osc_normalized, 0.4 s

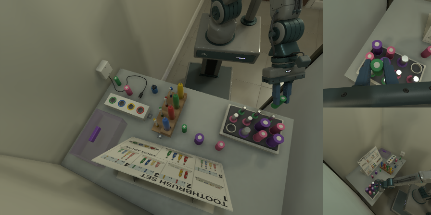R 539 225 211, 64 27 -72, 39 -92 0, 22. Camera 889 -54 775, -39 -20 -90, -24 96 -11

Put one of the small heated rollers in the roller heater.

[0.022, 0.154, -0.351, -0.002, 0.008, 0.115, 0.78]
